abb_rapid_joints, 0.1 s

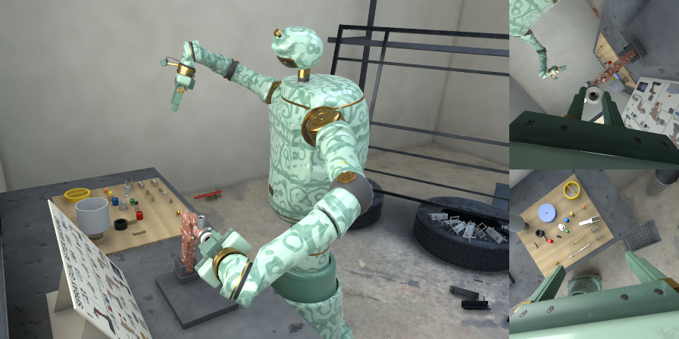R joints 117 64 -85 115 131 -116 91, 468 -304 354, 35 0 -94, -1 -100 0, 110. L joints 64 80 -77 62 -47 115 -109, 420 458 215, 18 -96 -20, 72 26 -64, 29. Torso joints 337. Base. Camera 508 1232 708, -21 -90 -37, -98 22 4
T_ROB_R: MoveAbsJ [117.3,64.1,-84.7,115.3,131.1,-116.4,90.7], vmax, fine, tool0;
T_ROB_R: g_MoveTo 110.0;
T_ROB_L: MoveAbsJ [63.6,79.8,-77.5,62.4,-47.3,114.9,-109.1], vmax, fine, tool0;
T_ROB_L: g_MoveTo 29.2;
Set_torso [336.9];
Set_base [0.0,0.0,0.0];

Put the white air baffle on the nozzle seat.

T_ROB_R: MoveAbsJ [117.3,64.1,-84.7,115.2,131.0,-116.4,90.7], vmax, fine, tool0;
T_ROB_L: MoveAbsJ [63.4,79.9,-77.3,63.6,-46.5,113.3,-108.0], vmax, fine, tool0;
T_ROB_L: g_MoveTo 19.3;
Set_base [0.0,0.2,0.0];
